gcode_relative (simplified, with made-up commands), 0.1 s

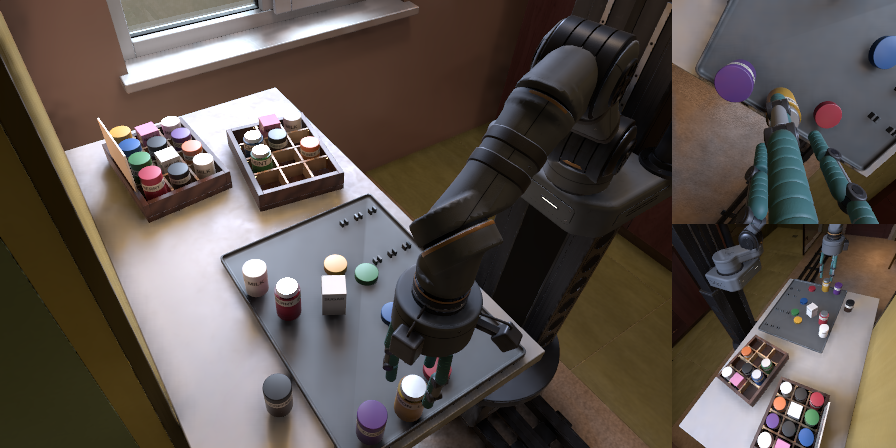R 557 232 107, 0 0 -100, -20 -98 0, 56. Camera 853 464 779, -38 -58 -72, -84 53 2

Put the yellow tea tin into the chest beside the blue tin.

G91 G1 X-0.1 Y0.2 Z-2.0
